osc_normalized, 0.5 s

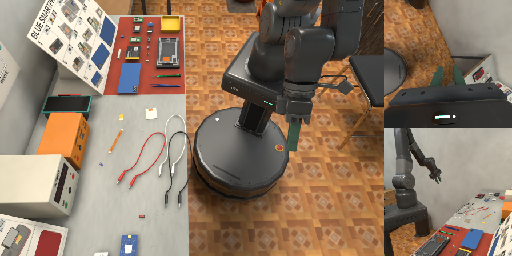R 406 158 222, 45 31 -84, 85 13 50, 25. Base. Camera 799 92 751, -49 -26 -83, -49 87 2

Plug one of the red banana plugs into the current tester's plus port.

[0.180, -0.370, -0.084, 0.197, -0.259, -0.286, 0.55, 0.000, 0.000, 0.000]
